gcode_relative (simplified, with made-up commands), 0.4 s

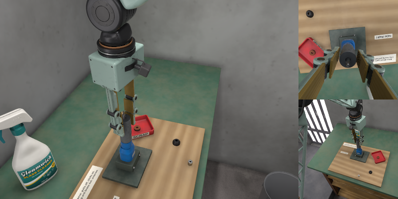R 796 -18 226, -1 0 -100, 22 97 0, 46. Camera 555 454 727, 25 -74 -62, -95 -32 0

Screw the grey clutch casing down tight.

G91 G1 X0.0 Y0.1 Z-0.3 A0.0 B0.0 C-17.6 S31.6
